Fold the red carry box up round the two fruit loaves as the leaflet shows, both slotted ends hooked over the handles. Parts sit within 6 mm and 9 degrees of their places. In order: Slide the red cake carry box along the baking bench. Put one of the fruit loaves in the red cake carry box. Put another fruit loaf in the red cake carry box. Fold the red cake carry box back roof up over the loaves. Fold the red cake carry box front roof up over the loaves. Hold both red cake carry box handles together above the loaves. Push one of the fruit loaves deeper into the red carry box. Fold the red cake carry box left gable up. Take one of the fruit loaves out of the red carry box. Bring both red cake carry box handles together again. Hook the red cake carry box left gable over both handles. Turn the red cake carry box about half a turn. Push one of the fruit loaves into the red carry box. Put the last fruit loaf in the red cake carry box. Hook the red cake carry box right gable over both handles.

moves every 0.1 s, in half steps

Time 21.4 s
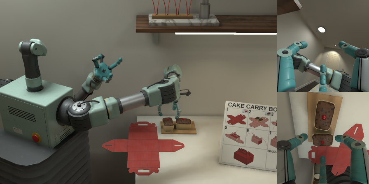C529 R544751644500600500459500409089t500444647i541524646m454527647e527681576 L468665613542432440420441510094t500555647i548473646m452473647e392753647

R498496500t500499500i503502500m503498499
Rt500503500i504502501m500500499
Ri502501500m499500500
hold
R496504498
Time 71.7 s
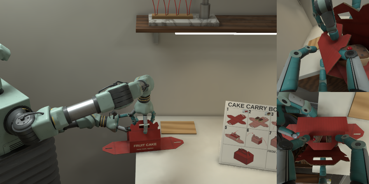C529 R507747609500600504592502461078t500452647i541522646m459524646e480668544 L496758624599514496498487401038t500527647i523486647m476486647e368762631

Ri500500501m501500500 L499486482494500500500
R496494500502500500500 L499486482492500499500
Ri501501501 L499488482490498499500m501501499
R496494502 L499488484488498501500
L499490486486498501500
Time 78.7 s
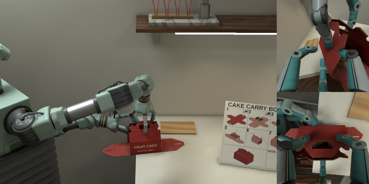C529 R506746609500600505592502461080t500452647i542524646m458524646e480668543 L496755620599514496499476403038t500527646i523486647m476487647e369764625

hold
hold
Rm501499500
hold
hold
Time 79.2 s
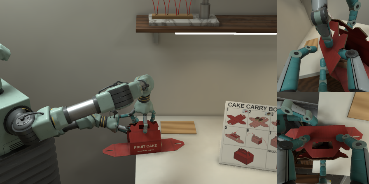C529 R506746609500600505592502461080t500452647i542524646m459524647e480668543 L496755620599514496499476403038t500527646i523486647m476487647e369764625

Rm501499500 Lm501501501
hold
Lm501501500
Rt500504500i496498500
Rt500512500i489494500m500499500 L496496498
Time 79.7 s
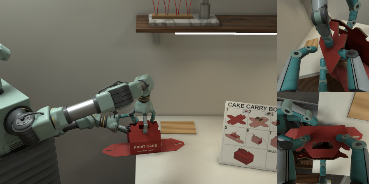C529 R506746609500600505592502461079t500453647i542524646m458524647e480668543 L496755620599514496499476403038t500527646i523486647m477487647e369764625

Rt500512500 L496496498502500498500
R498498498t500512500i490495500 L496496496504502498500
R498498496498500500500i490495500 L496498496506502498500
R498498494496498500500t500505500i491496500 L494498494508502499500t500499500
R499498492494498500500t500505500i496498500m501501500 L494498494508500501500
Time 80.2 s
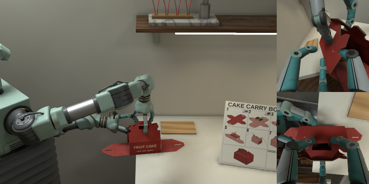C529 R507746609499600504592502462059t500468647i528515647m458523647e480668543 L496756619599514495498480402038t500528647i523486647m477487647e369764625

R499498492492498497500t500501500m501500500 L493498491510502501500t500499500
R499498492t500506498i493497498m509496499 L493496491510502499500m500501499
R499498492494498498500i492496498m510495499e501512512 L493496491510502499500t500498500
R499498492494498500500t500506498e501516510 L495498492510502499500m499501499
R499498492492498499500t500505499m507496499e501518512 L495498492510502499500
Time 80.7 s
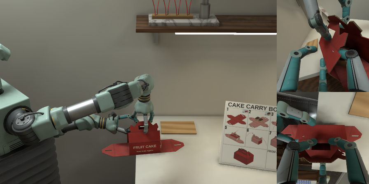C529 R507746607500600499593499463046t500474645i523512645m464521646e480668544 L496756617599514495497487401038t500527647i523486647m477487646e369764625

R498498494i495499498m506497499e499510514 L495498492510502499500m499500500
R498498496494500498500t500504500i495499499m505497499 L495498492510500499500
R498498496i496499499m505497499 L494498494508500501500
R498498496496500498500t500503500i497499500 L494496494506500500500
R498498496t500503499i497499499m506497499 L492496495
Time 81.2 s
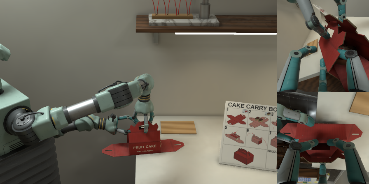C529 R507746606501600496593497463039t500477645i519510644m466519646e480669545 L495756616599514496497493400038t500527647i523486647m476486646e368765624

R498498498498498500500t500504499 L482496495t500500499
R496498498i497499499 L468498496
Ri497499500 L446498494
Rt500503499i497498500m507497499 L430496493e447528510
Rt500504499i496498499m508496499 L419496490504500500500e441528514
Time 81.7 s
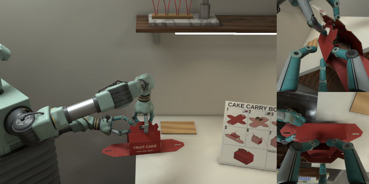C529 R507746606501600495593497464035t500480645i517509644m467518646e480668546 L487756615599514496497493400038t500527646i523486647m476486646e363768624

Rt500502500i498499500m506497500 L419496484510498503500t500500501e443524516
Rt500501501i500501501m503498500 L432498469529492512500e467512510
Rt500499501i503502502m502499500 L449500456548486522500e500498504
Rm501499500 L464498445562480527500e529490490
Rt500498501i503502501m501500500 L472496446568476527500e544486473
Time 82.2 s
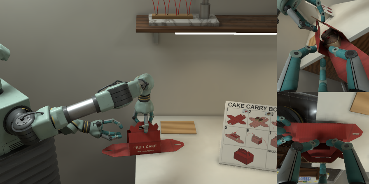C529 R507746606501600495593497464035t500480646i517509645m468519646e480669546 L475757607596525509503521402038t500527647i523486647m476486646e357771625

Ri503502501m500500499 L478494452560478525500e547486467
Rt500498500 L481496464549482520500e539488467
L488496479531490512500e526492476
Rt500499500i501501500m500500501 Le513496487
Rm500500501
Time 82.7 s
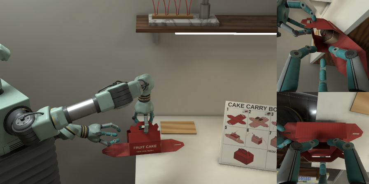C529 R507747606501600495593497464039t500478646i519511646m466519646e480669546 L472757602592530526509548412038t500527647i523486647m476487646e363769619

Ri501501500
hold
hold
hold
hold
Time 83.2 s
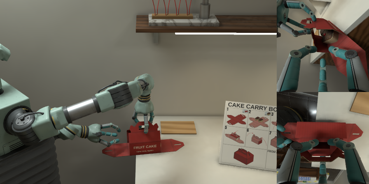C529 R507747606501600495593497464040t500478646i520512646m466519647e480669546 L472757602592530526509548413038t500527647i523486647m476487646e363769619

hold
hold
hold
hold
hold
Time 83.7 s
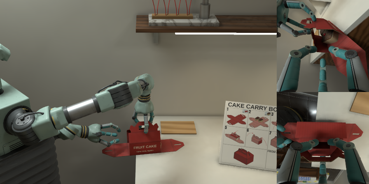C529 R507746606501600495593497464040t500478646i520512646m466519647e480669546 L472757602592530525508548412038t500527647i523486647m476487646e363769619

hold
hold
hold
R496498500498500500500t500497501i502501501m500501500 L498496500514504501500t500494500i496503500m507504501
Rt500489501i509505501m497502500 L500494502528510502500m509505501
R496500502496502500500t500480501i517510501m495503500 L504494504550516504500t500494500i496503500m504502500e514474557
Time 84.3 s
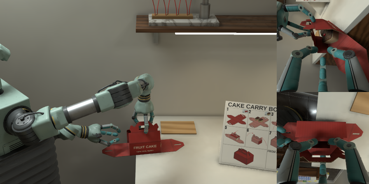C529 R507747606501600494593497464049t500472647i525514647m465520647e480669546 L473756602592529525506555417028t500522647i520488647m482490647e364769620

R496500502494502498500t500479500i517511500m495503500 L506494506566522505500t500494500i495503500m505503500
R496500502490502497500i515509499m496502500 L507492509576526506500i495503500
R496500502490500497500i510507499m497502500e496514528 L507492509580528506500t500497498i497502498m505503498
R496500502488500497500i507505499m498501500 L509490509582530506500t500499499i498501499m501501499
R496502502488502499500i502502500 L509492509582530506500i499500500e528432586
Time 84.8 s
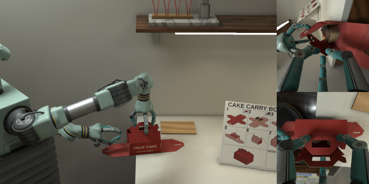C529 R507747606502599489593494463079t500454647i543525646m459524647e479669550 L475755603595520522492588453017t500517646i515491646m486492646e367760635

R496502502488502499500i498499501 L509490509582530506500t500500501e528426582
R494504504488502499500t500503500i496497501m504498500 L507492509582528506500e528422576
R494502502488500497500t500508499i491494500m509494499 L507492511582528506500e529418570
R494502502490500497500t500511498i486492498m515491498 L507490509580528506500e529416562
R496500500490500497500t500497500i499500500m499500500e494518526 L507490509568524505500e526422552
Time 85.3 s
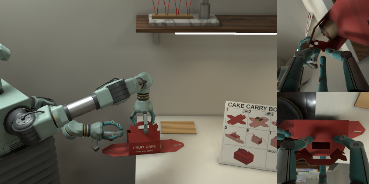C529 R507748606503598480592490463060t500462646i534519646m467519646e477670556 L477754605598514511484597517018t500517647i515491646m485492646e373745650

R496500502m494503501 L506492504554520504500
Ri507505501m491505501 L502494502534512503500
R496500500498502500500i506503500m494504500
Ri505503500
hold
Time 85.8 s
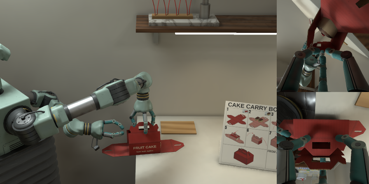C529 R507748607503597477592488463079t500454647i541523646m457525647e476672557 L478753605599514507485592537018t500517647i515491646m485492646e376737655

Rm501500500
hold
Ri500500501m502498500
Rm503498500
Ri499499501m503498500
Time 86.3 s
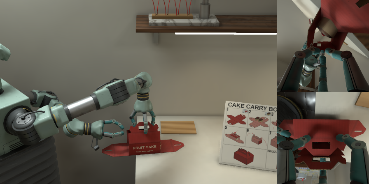C529 R507749606503597477592488463079t500454647i542524647m458524647e476672557 L478753605599514507485592537018t500517647i515491646m485492646e376737655

Ri498499500m503498500
Rm503498500
Ri498499500
Ri498499500m503498500
Ri497499500
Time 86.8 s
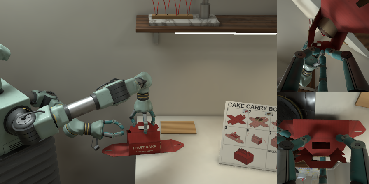C529 R507749607503597477592488463076t500454647i541524647m461523647e476672557 L478753605599514507485592537018t500517647i515491646m485492646e376737655

hold
hold
Ri498499499
hold
Rm500500499
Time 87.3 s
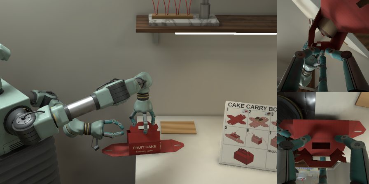C529 R507749606503597477592488463074t500454647i539523646m461522647e476672557 L478753605599514507485592537018t500517647i515491646m485492646e376737655

hold
hold
hold
hold
Ri500500501
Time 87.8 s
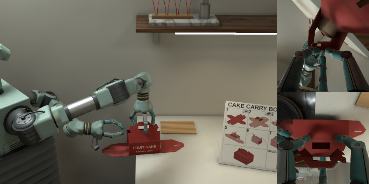C529 R507749607503597477592488463075t500454647i539523646m461523646e476672557 L478753605599514507485592537018t500517647i515491646m485492646e376737655

Ri501500501m500500501
hold
hold
hold
hold
